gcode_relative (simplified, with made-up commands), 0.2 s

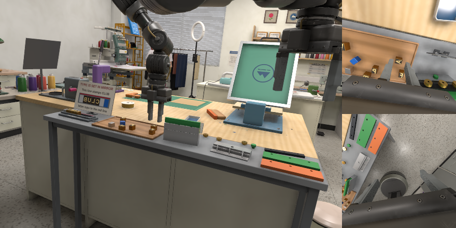R 586 -240 247, 0 0 -100, 0 -100 0, 110. L 446 262 52, 0 0 -100, 66 -75 0, 31. Base. Camera 152 -589 295, 38 89 -24, 93 -37 8

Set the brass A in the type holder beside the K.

T2 G91 G1 X0.0 Y0.2 Z-9.5 A0.0 B0.0 C-1.0 S31.2
